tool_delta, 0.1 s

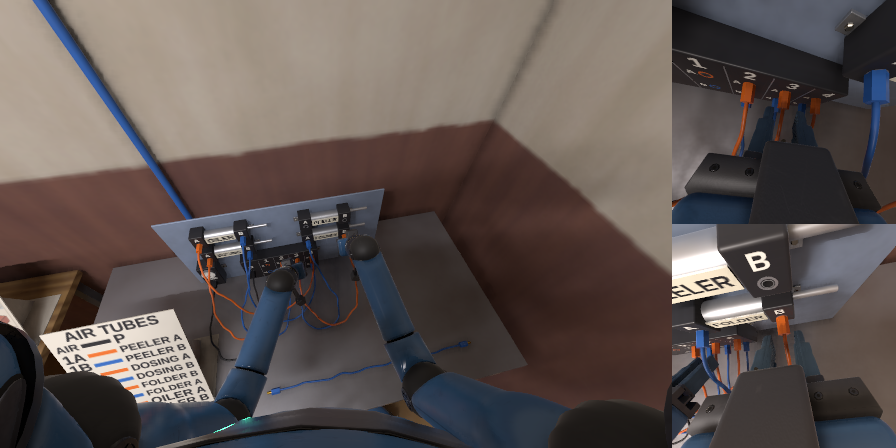R 40 730 505, -15 76 64, 98 0 22, 27. L -142 825 462, 4 76 65, 96 -21 19, 27. Base. Camera 1721, 0 78 62, 100 0 0

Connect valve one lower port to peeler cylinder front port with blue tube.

R486500476500500500500 L480501462500500500500 B500500500
